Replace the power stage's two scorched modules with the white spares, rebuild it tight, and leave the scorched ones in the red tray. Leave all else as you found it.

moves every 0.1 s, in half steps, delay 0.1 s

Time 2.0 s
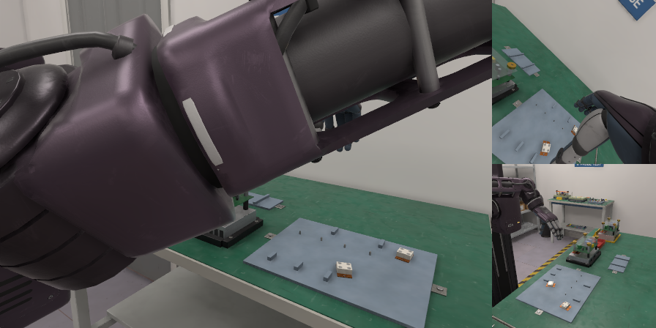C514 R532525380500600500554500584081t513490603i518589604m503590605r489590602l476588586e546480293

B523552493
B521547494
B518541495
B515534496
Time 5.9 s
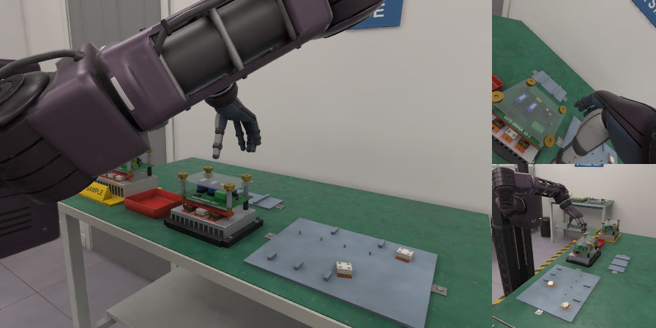C514 R494533409500600500556500583081t513490603i518589604m504590605r489585603l477586587e521476336

Rr502466456l505456464
Rr501489468l504479461
Rl500498478
Rr500500496l500501493
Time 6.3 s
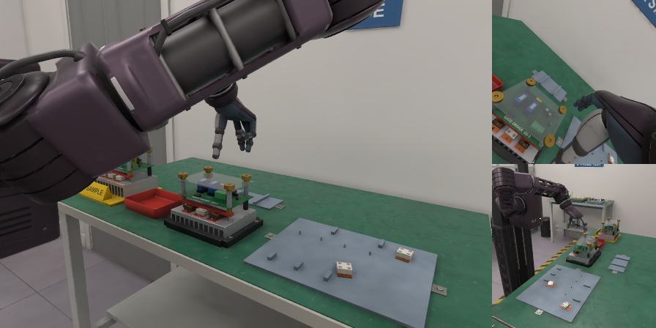C514 R494533409500600500556500583081t513490603i520589604m505590605r491534559l482532554e521476336

R495500501500502500500t500505501i500493501m500494500r500500498l500500498
R481506509500512500500t500512501i500485501m500488500e480478526
R461512519500528500500t500514501i500486501m500488500l500500499e453456556
R439518532498550499500t500512500i500489500m500488500e412432594
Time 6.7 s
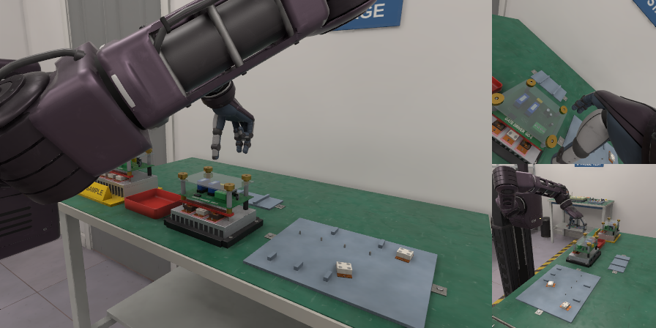C514 R492534410499600500560500580069t513498605i520578606m505581605r491534556l482533551e520474338

R424524539498568499500t500512500i500489500m500488500e372424617
R415528542499582497500t500512500i500490500m500488500e343434628
R415528542501586498500t500511500m500488500e344466619
R424526539503576499500t501512499i500495499m500494499r500500499l500500499
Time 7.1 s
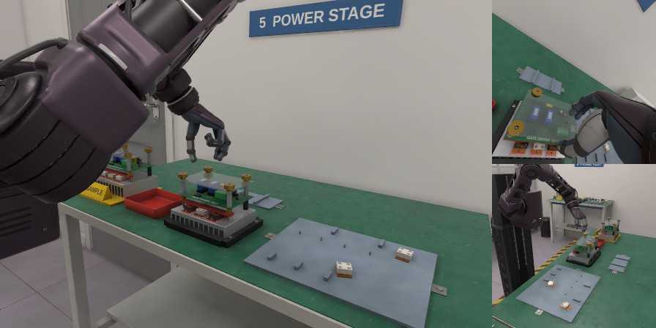C514 R480538416500600499586501551043t513511605i520566606m505568605r491534556l482533550e498461359

R434522533502562501500t500502500i500496500m500496500r500500499l501500500
R448518525500546500500t500508498i500493499m500494499
R458514519500534500500t502523493i499486497m499486496r500501498l500500498e444518539
R475508511t500499500i500501500m500501500r500500501l500500501e463506520
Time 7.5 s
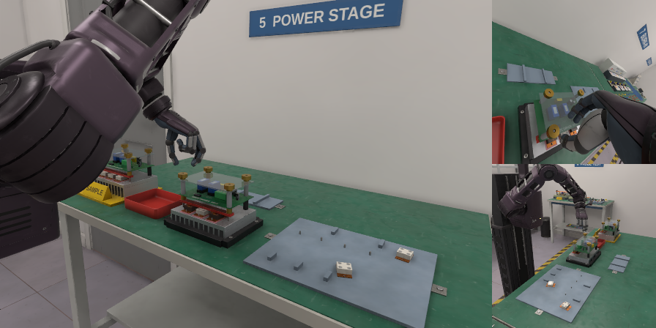C514 R466543424500600500600500506022t513523603i520557605m505558605r492534555l482533550e478464375

R489502503500506500500t499491502r500500501l500500501
R498500499
hold
hold
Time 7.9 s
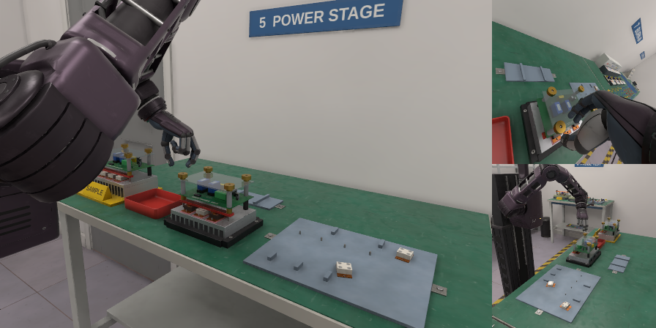C514 R464544425500600500600500500028t512520604i520560605m505560605r492534555l482533550e473464378

hold
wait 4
R501500498
hold
hold
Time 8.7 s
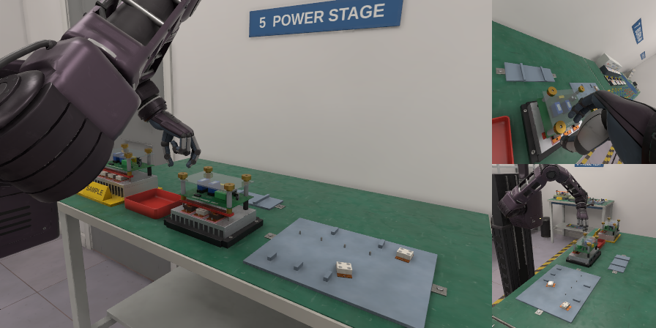C514 R464544425500600500600500501029t512518604i520560605m505560605r492534555l482533550e473464378

hold
R501510503
R503520506e508518510
R503526506e511522513
R501522505e512520512
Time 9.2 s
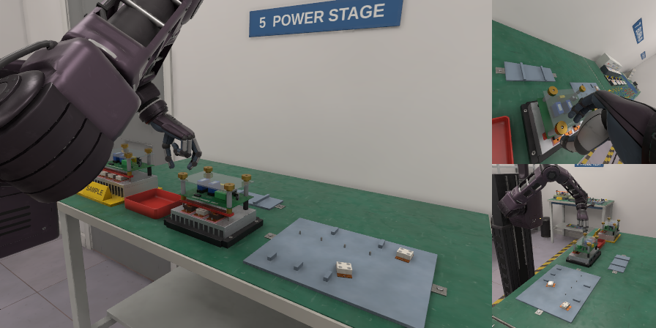C514 R464546425500600500600500501029t512518604i520560605m505560605r492534555l482533550e474466379

R501514503
hold
hold
hold
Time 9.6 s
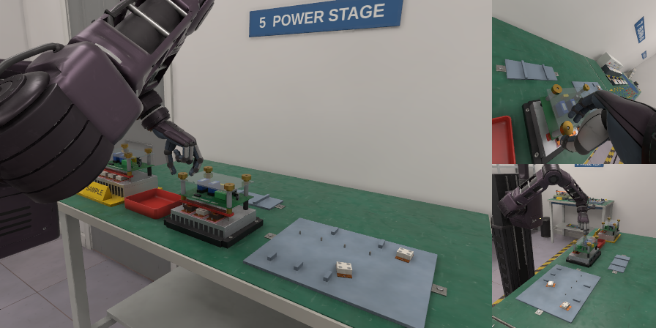C514 R465549426500600500600500501029t512518604i520560605m505560605r492534555l482533550e475469380

R498500499
R498502499
R498504499
R498506499
hold
R498504499
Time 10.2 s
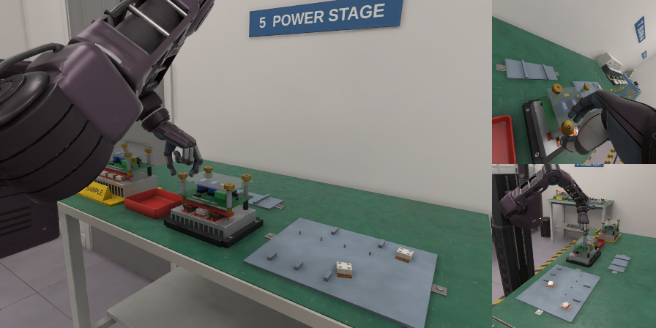C514 R465550426500600500600500501029t512518604i520560605m505560605r492534555l482533550e475469381

R498504499
R498506499
hold
R500504500
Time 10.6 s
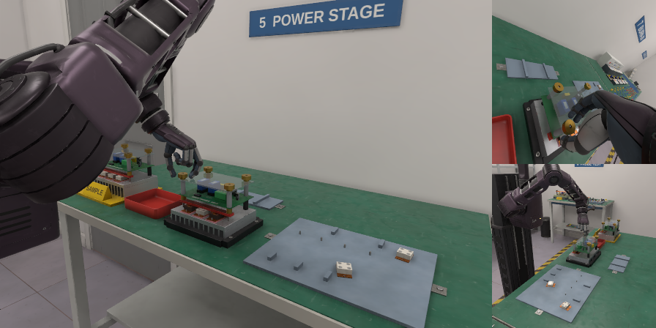C514 R465551426500600500600500501029t512518604i520560605m505560605r492534555l482533550e475470381

R500504500
R498506499
R498500499
hold
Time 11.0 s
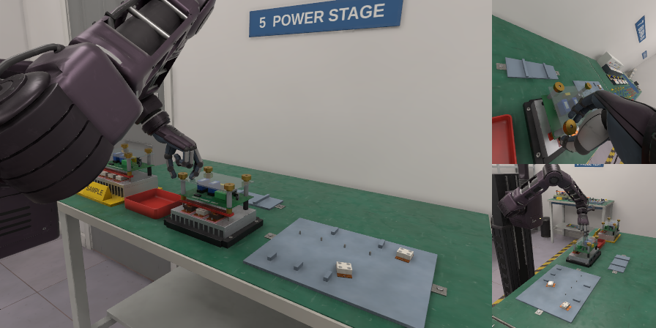C514 R465551426500600500600500501029t512518604i520560605m505560605r492534555l482533550e475470381

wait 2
Ri501500500
hold
Rt500505500i500496500m500496500
R498498499
R498496499500492500500t500505500i500495500m500496500
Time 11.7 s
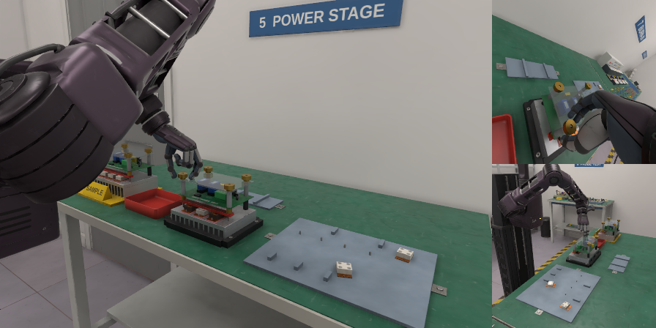C514 R465551426500600500600500501027t512519604i520559605m505559605r492534555l482533550e475470381

R498496499500454500500t500504500i500495500m500496500e548506486
R498496499502412501500t500499500i500496500m500496500
R501498498502384501500t500502500i499500500m500500499e576488454
R499498497500378500500t501510497i499497498m500498498r500500499l500500498
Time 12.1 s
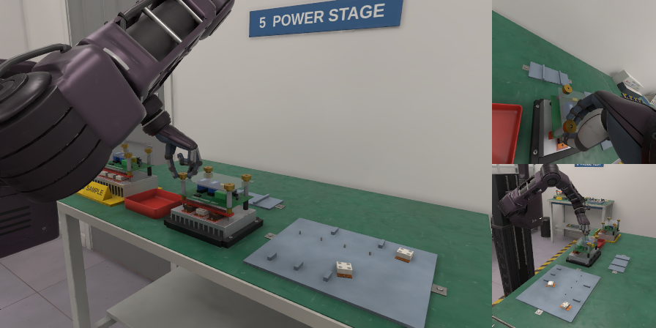C514 R465551426500600500592500538018t513523605i520553605m505553605r492534555l482533550e482470379

R497498498500376500500t502518494i499493497m500495497r500500497e610528444
R498500499500376500500t501519493i499490497m500493498l501500498e627554438
R502500501502378501500i499489497m499491497r500500498l501501498
R500500500500380500500r500500498
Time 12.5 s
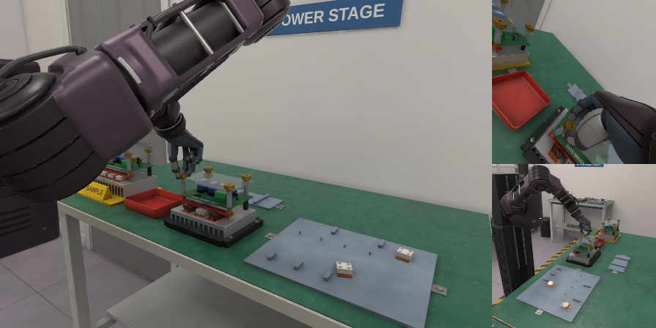C514 R465551426500600499543501590014t514527604i520553605m505554604r492534553l482533548e502473368

R498500499500394500500t499516494r500500498l500500498e544512454
R498500499500412500500r500500498l500500498
R500500500500424500500e519512483
R499500502500426500500t498516494r500500498l500500498
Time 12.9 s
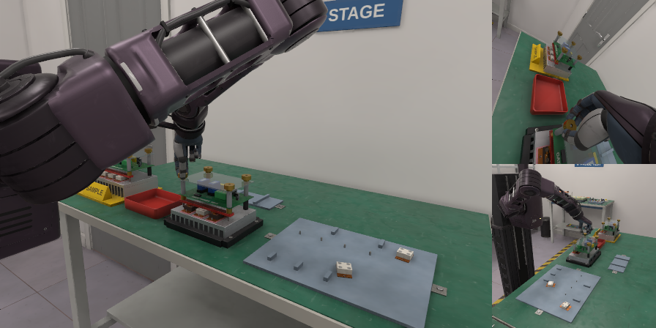C514 R465551426501600500473500596013t514527604i520553605m504553604r492534551l482533546e512477359

R499500502500424500500
R497500501500422500500
R498500499498412499500i498492497r500501498l500501499
R498500499498396499500
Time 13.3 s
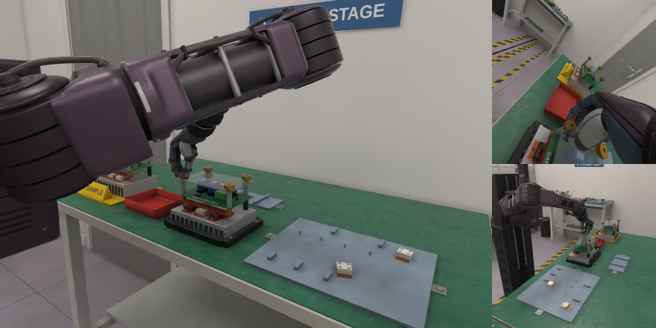C514 R465551426500600500425500566013t513527604i520552605m504553604r492534549l482533544e518489358

R497500501500382500500e478578561
R498500499502376501500e456542571
R497500498502398501500e451510564
R496498500500442500500i499491497m501491496r500501499l500501499
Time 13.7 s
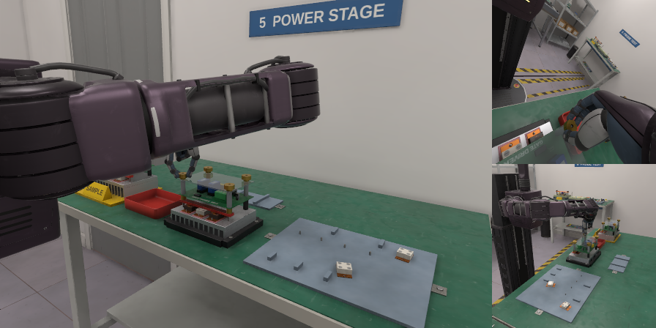C514 R465551426499600500400499495013t512527604i520552605m504553604r492534548l482534543e516504368

hold
hold
hold
R498500499501498498500t500509497i499497499m500496498
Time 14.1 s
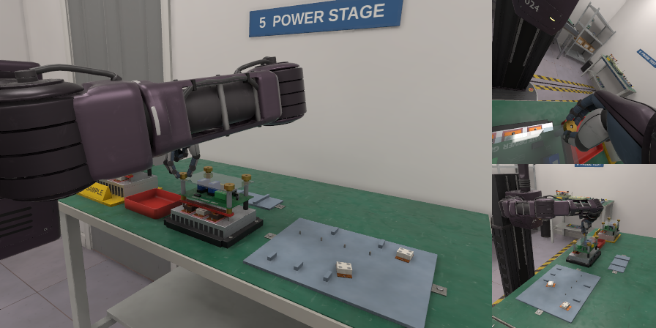C514 R465551426499600500402499480014t512526604i520551604m505553604r492535547l481535543e511503372

R498500499501504498500t501500500i500501500m499500500e501490498
R498500499501538498500t500498500i500502500m500502500e519480476
R498500499499578497500t500497500i500503500m500503500
R499500497500602500500e538452436
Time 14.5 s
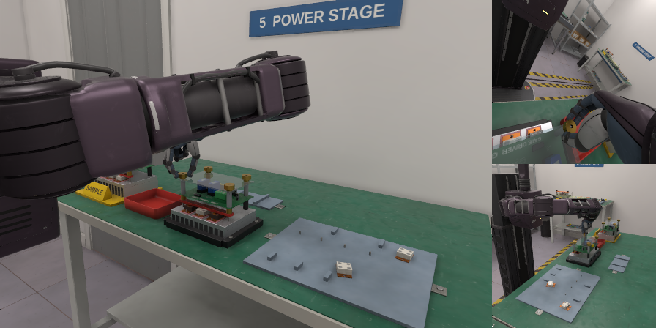C514 R465551426500600500400500495018t512524604i520554604m505555604r492535547l481535543e512501371

R498498499502608501500
R497498501502608501500
R495498501502602501500t501504501i500502501m500498501r500498508l501497508e465382472
R496496500501576503500m500497501r500498509
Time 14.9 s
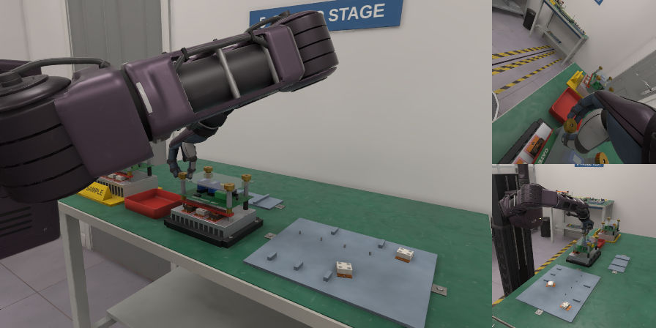C514 R465551426501600500422501562021t512522604i520556605m505557604r492535547l482535543e517490360

R497496498501544503500m500497501
R498498499499526502500t500502499i500498500m500499500
R499500502500520500500t501509497i499495499m500497498r500501499l500501499
R497500501500518500500t501509497i499495499m500496498r500500497l501500498
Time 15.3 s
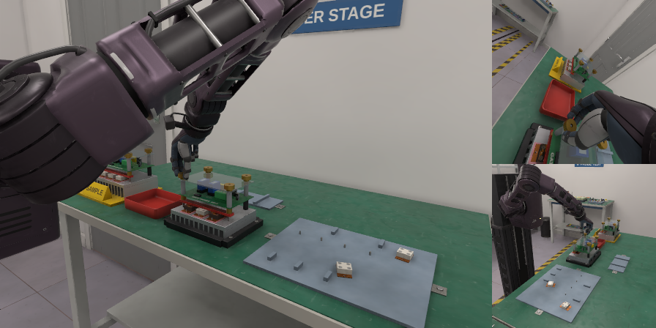C514 R465551426500600500444500583018t512526604i520556605m505555605r492533555l482532550e509473358

R496498500500518500500t501509497m500496498l501500498
R496498500500520500500t501511497i500495499m500495499r500500498l501500498
R497498501499520497500t502512496i499494498m500494498r500500498l500500498e431450515
R497498501499520497500t503513496r500500498l500500498e445464511
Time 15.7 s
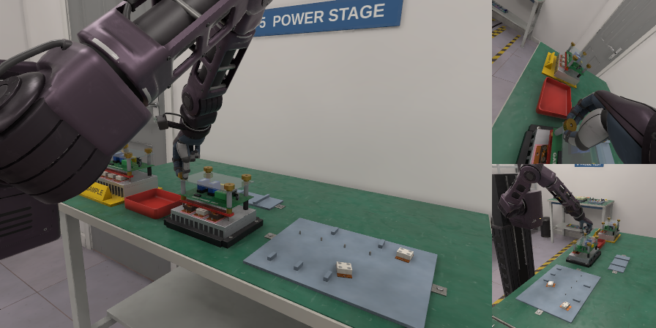C514 R465551426499600500455500590015t512527604i520555605m506554605r492534552l483533548e500464360

R496500500498518499500t503514495i499494498m499493497r500500498l500500498e485490502
R496500500499518502500t503515495r500500498l500500498
R497498501502516501500i499493498r500500498e550532490
R497498501502512501500t504517494i499492498m500492497r500501498l500501498
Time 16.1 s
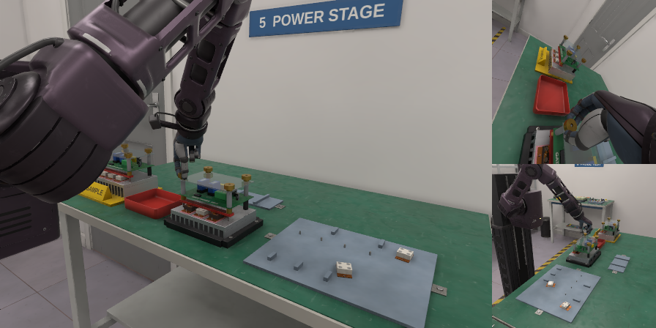C514 R465551426500600499465501594014t511527604i520554605m505554604r492533550l483533546e495461361

R497498501500498500500t504518494e516510496
R497498501498478499500m500492497e501500498
R496498502501464498500t503518493i499491497r499501499l500501499
R496498502503458499500t503519493
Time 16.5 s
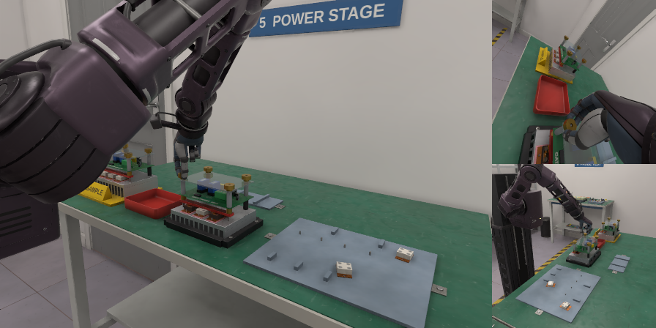C514 R465551426500600499464501593014t513528604i520555605m505553604r492534548l482534544e500464360

R496498500502456501500
R496498500500444500500t502520493r500501499
R496498500498424499500
R497498498500408500500e539618521
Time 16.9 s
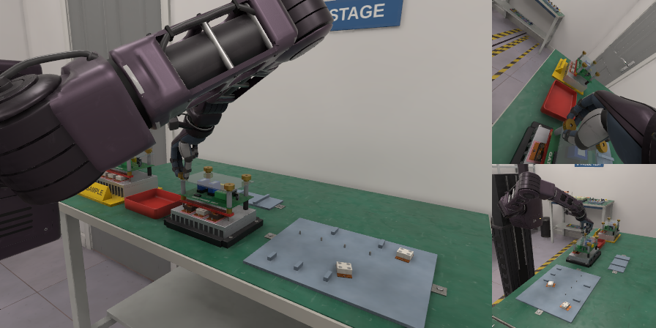C514 R465551426501600500433500574014t513527604i520554605m505552604r492535547l482535543e514480358

R497500498499396502500
R497500498500390500500e484570551
R495500497500390500500
R495498497500404500500e456530562
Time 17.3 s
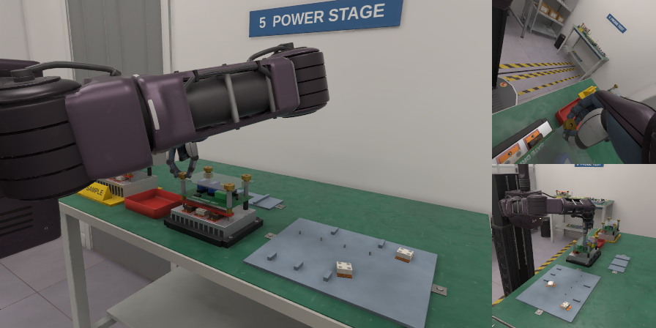C514 R465551426500600500401500514013t513528604i520555605m505553605r492536547l482535543e517499364

R495498497500442500500
Re489518514
Rt501512496i499494499m500495498e500524504
R498500496499498497500t500502500i500499500m500499500
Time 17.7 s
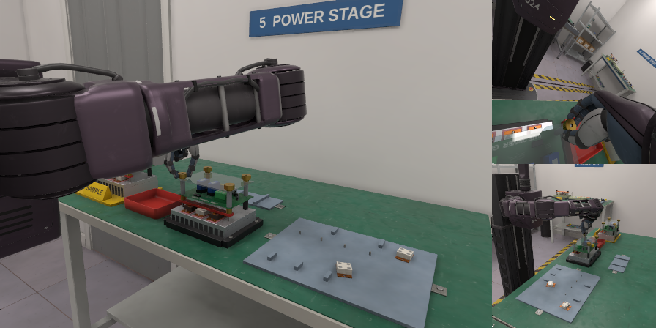C514 R465551426499600500402499480014t513527604i520554605m505553605r492536547l482535543e512504372

R497498498499514497500t500498500i500502500m500502500
R497500498499558497500t500497500i500504500m500504500
R499500497501600498500t500497500i500505500m500504500e549470433
R501500498500620500500i500501500
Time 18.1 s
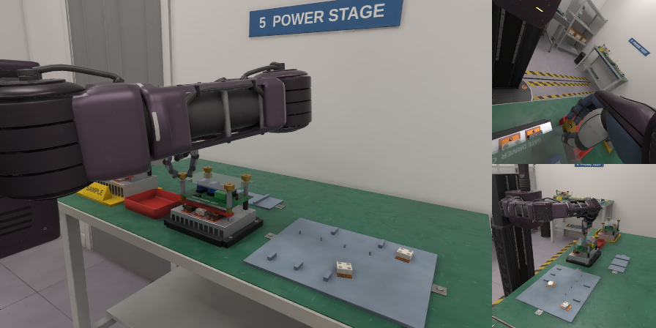C514 R465551426500600500400500493019t512524605i520556605m505555605r492536547l482535543e514506370

R500498500502618501500t501498500r500499501l500500501
R497500501502604501500r500498502l500499502e504416458
R496498500502590501500t500498500r500499505l501498502
R496498500500584500500i500501500m500501500l500499504
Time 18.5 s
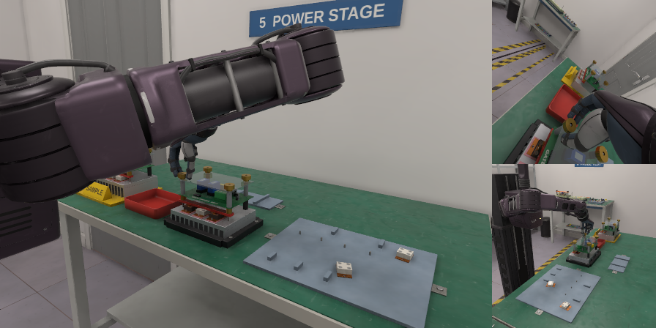C514 R465551426501600500424500564023t513522605i520557605m505557605r492535548l482534544e520494358

R497498498500582500500r500500503e472440500
R497500498500580500500r500500502l500500502e491492507
R499500502502586501500r500500502l500500501
R501498503502602501500l500500501
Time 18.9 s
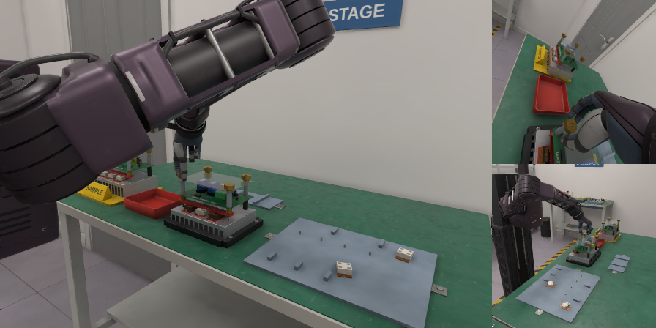C514 R465551425501600499468501595025t512520605i520558605m505558605r492534552l482533548e515482358

R496496502502616501500r500500502l500500501e448482557
R495498501500622500500l501500501e415456568
R495500501500622500500l501500501e383432568
R497500501501624498500r500500501e360426559
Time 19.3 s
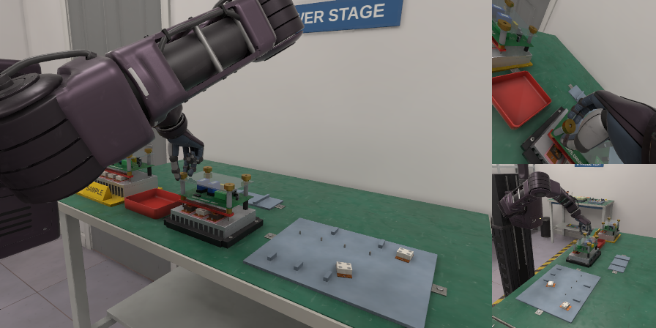C514 R465551426499600500540501592026t512520605i520558605m505558605r492534555l482533549e506479367

R497498501501626498500t500506499i500496500m500495500l500500501
R500498500500626500500e398490551
R498500499499612502500t500505500i500496500m500495500e412496539
R498500499498570499500t501500500i500499500m501500500
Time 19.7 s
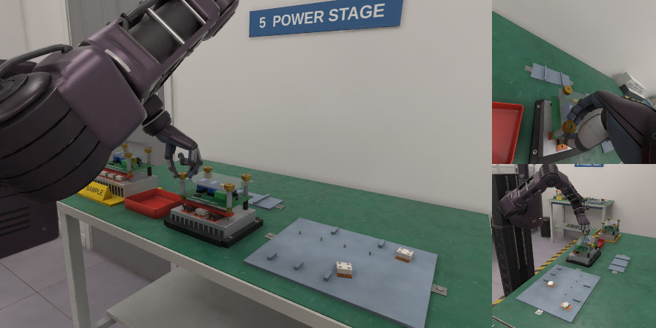C514 R465551426500600501595500532019t512523604i520556605m505555605r492534556l482533550e484471378

R497498501498518499500t502506498i500499499m500499499r500500499
R500500500498452499500t502513496i499495499m500495498r500500497l500500498e542506488
R502500501500404500500t502513496i499495499l501500498e566494467
R503500499502380501500t502511497m500496499
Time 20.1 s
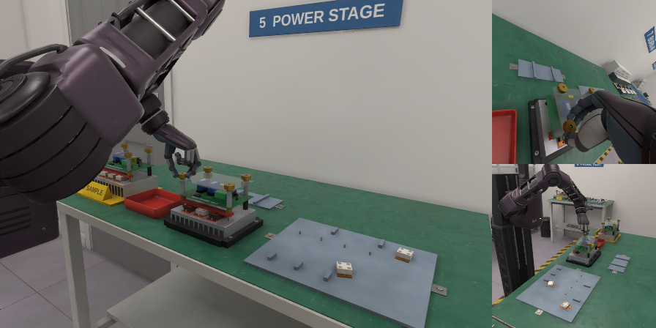C514 R464551426500600500597500522015t512525604i520553605m505552604r492534554l482533549e479470380

R500498500500376500500t501513496m500497499r500500498l501500498
R498498499500376500500t501516495i499495498m500496498r500500498e609526441
R500500500500374500500t500518494i499493498m500495498r500500498l500500498
R500500500499376502500i499492497m500494497r500500498l500500498
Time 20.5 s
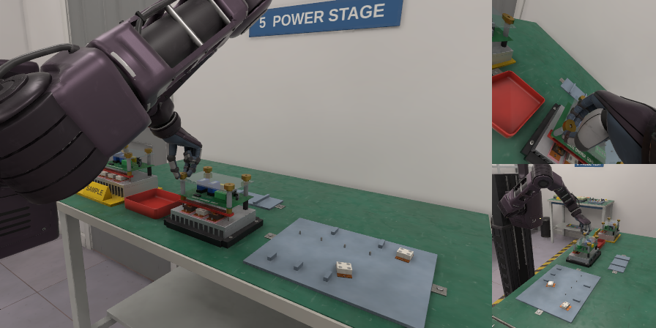C514 R465551426500600500549500587014t513526604i519554605m505552604r492534551l483533547e496471370

R498500499500382500500r500500498e564518443
R498500499500400500500t500518493i499490497m499492497r500500498l500500498
R498500499500416500500r500501498l500501498
R497498501500424500500e521518484
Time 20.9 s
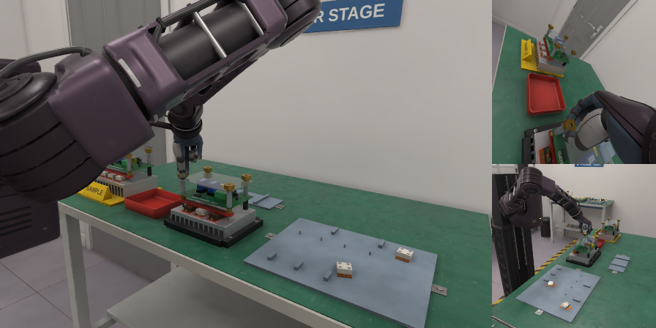C514 R465551426501600500477501597013t513527604i520554605m505552604r492534549l482533544e510475360

R499498502502428501500
R499500502502426501500
R499500502500424500500t500518494r499501499l500501499
R497500501498414499500
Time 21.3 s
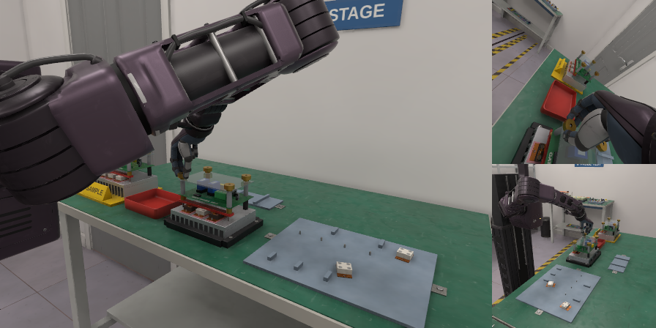C514 R465551426500600500439500579013t513527604i520554605m504552604r492535548l482534543e516484357

R498500499498396499500e503588539
R498500499500382500500
R498500499500376500500e456544571
R497500498502400501500e453516563
